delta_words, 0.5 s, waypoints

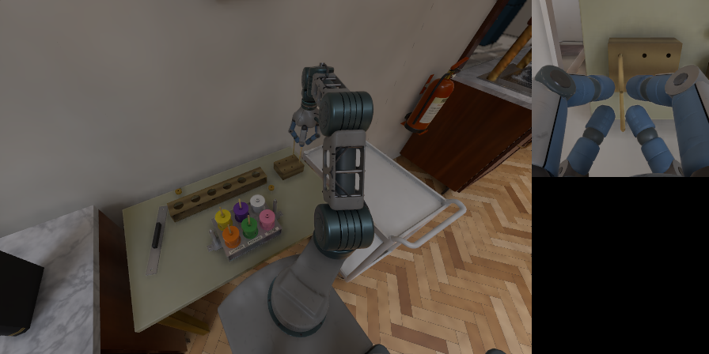R 159 560 693, 0 100 0, -96 0 28, 22, tips 0 -20 157, 21 0 157, 0 21 157, -21 0 158. Base. Camera 752, 0 76 65, 100 0 0

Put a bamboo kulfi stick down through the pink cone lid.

R left 2 down 35 near 1 tipaway 0t500500500i501500499m500500500r500500500 B500500500
